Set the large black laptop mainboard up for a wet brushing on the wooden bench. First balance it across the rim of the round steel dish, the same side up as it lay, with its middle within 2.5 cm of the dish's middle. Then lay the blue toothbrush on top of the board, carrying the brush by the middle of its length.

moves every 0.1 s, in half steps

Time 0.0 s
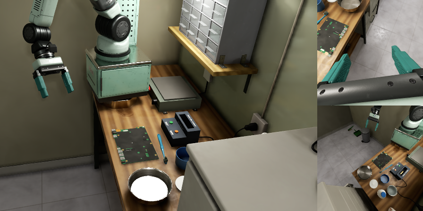C533 R425650481543573447436483425094e429534534

R500500500500500500460
R507506500503502501460
R517512502505504501460
R538526501509508504460
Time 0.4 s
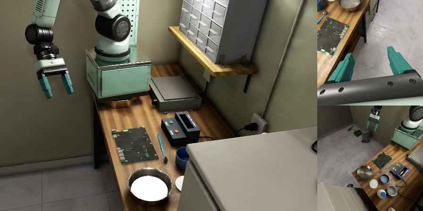C533 R428652481541575448435484426068e430534534

R559542502515514505464
R576554504520516507500
R587560507523518507500
R593562508523520507500
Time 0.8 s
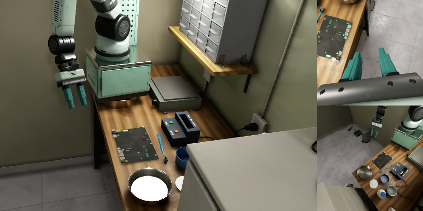C533 R445664481531584455426492433040e436535528

R596564509526522508500
R592562511526522508500
R592562511524520509500
R594562510520520507500
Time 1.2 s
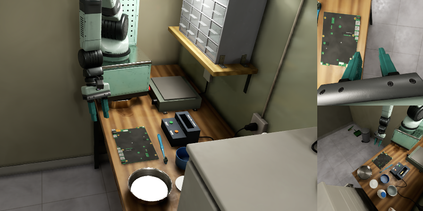C533 R465677484520592468418498443040e452541514

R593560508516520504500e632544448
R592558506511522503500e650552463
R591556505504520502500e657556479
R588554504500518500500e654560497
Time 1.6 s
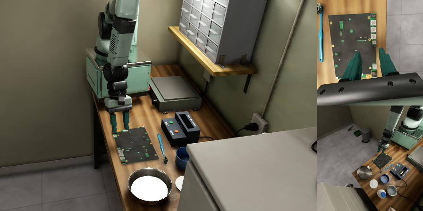C533 R484690485514595471410500456040e482551505

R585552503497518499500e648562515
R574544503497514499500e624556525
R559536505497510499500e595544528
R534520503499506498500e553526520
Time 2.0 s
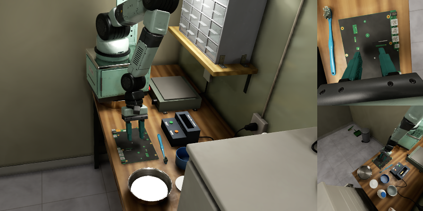C533 R498698486512594469406500465040e508563509

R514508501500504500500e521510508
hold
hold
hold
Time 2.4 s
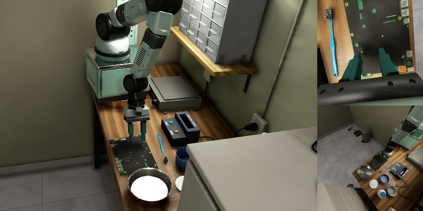C533 R499699486511594469406500466040e511564510

R499500498
R499502487e504504500
R499504470497502499500e509510499
R497506448497506499500e509516495
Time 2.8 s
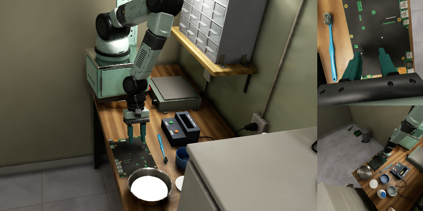C533 R498699482511594468405500467040e512565510

R495508433497508499500e506520490
R496512442497506499500e507524489
R497516460497504499500e514528492
R499518482e520528498
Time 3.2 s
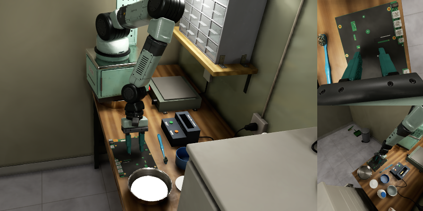C533 R498702471510593466404500471040e513570508

R500518496e521526499
R500516500e513520499
R499512498e507514496
R492506498e499508494
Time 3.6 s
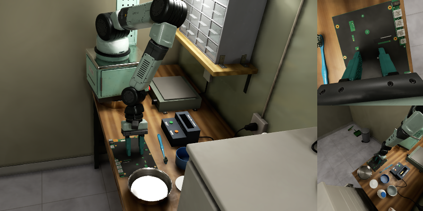C533 R498705471510593466404500471040e516574508

R483506494e493508488
R466506490e482510481
R455506487e475510473
R455506487e473510474
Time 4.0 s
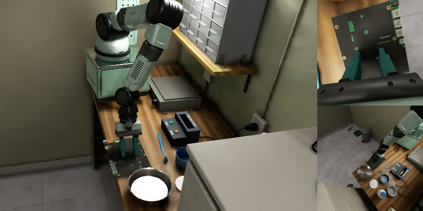C533 R491705468511593465404500471039e512574505

R463506489e479508480
R477506493e488508488
R489506497e497508495
hold
hold
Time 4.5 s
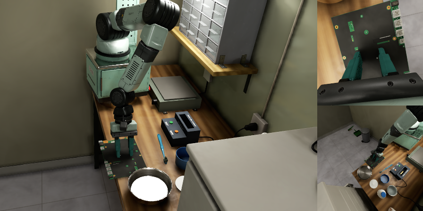C533 R488705467511593466404500471039e509574503

R496500500501500497500
R494492501501500495500
R491482501504500486500
R485478502507500480500
